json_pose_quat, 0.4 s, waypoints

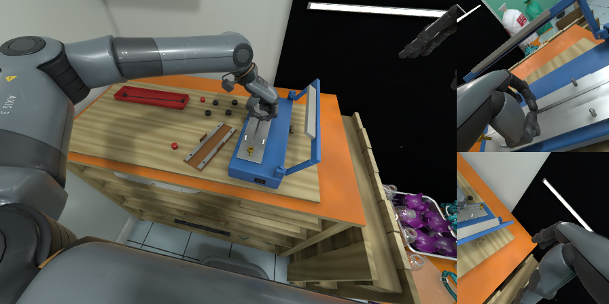R 522 -303 320, 0 0 -100, 97 26 0, 96, tips 17 -13 122, 29 106 123, 6 107 125, -18 107 121. L 558 -6 102, 0 1 -100, -8 100 1, 0, tips 17 -37 108, 24 -52 109, 6 -45 63, -14 -43 56. Base. Camera 123 14 481, 59 12 -80, 19 -98 0
{"right": {"position": [0.522, -0.303, 0.320], "rotation": [0.000, 0.609, 0.793, -0.002], "gripper": 0.096, "thumb": [0.017, -0.013, 0.122], "index": [0.029, 0.106, 0.123], "middle": [0.006, 0.107, 0.125], "ring": [-0.018, 0.107, 0.121]}, "left": {"position": [0.558, -0.006, 0.102], "rotation": [0.000, -0.040, 0.999, 0.005], "gripper": 0.000, "thumb": [0.017, -0.037, 0.108], "index": [0.024, -0.052, 0.109], "middle": [0.006, -0.045, 0.063], "ring": [-0.014, -0.043, 0.056]}, "base": [0.000, 0.000, 0.000]}

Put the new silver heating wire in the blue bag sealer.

{"right": {"index": [0.029, 0.106, 0.124]}, "left": {"position": [0.558, -0.006, 0.093], "gripper": 0.001, "thumb": [0.018, -0.044, 0.104], "index": [0.023, -0.045, 0.105], "ring": [-0.013, -0.043, 0.056]}, "base": [0.000, 0.000, -0.001]}
